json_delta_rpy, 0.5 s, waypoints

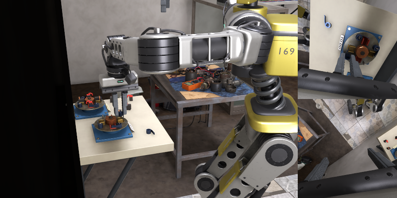R 345 -314 306, 0 0 -100, 0 100 0, 110. L 424 185 58, 0 0 -100, 89 45 0, 15. Base. Camera 168 1118 511, 16 -90 -40, -99 -17 -1

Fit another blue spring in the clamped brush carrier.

{"left": {"position": {"x": -0.8, "y": 0.1, "z": -11.8}, "grip": 0.00}}
